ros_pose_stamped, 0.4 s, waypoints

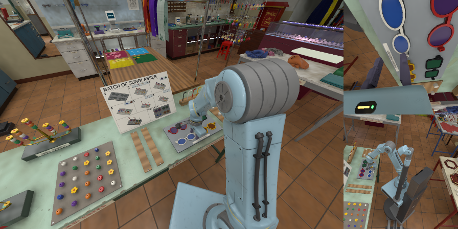R 430 188 63, 0 0 -100, 73 68 1, 40. Base. Head 15 46. Camera 17 205 614, 67 18 -72, 26 -97 0
pose: {position: {x: 0.4296, y: 0.1884, z: 0.0625}, orientation: {x: 0.397, y: 0.918, z: 0.003, w: 0.001}}
gripper: {position: 0.0400}
base: {forward: 0.0000, left: 0.0000, turn_left: 0.000}
head: {pan: 0.258, tilt: 0.802}

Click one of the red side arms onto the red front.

pose: {position: {x: 0.5224, y: 0.1945, z: 0.0872}, orientation: {x: 0.573, y: 0.817, z: 0.057, w: -0.023}}
gripper: {position: 0.0140}
head: {pan: 0.256, tilt: 0.802}
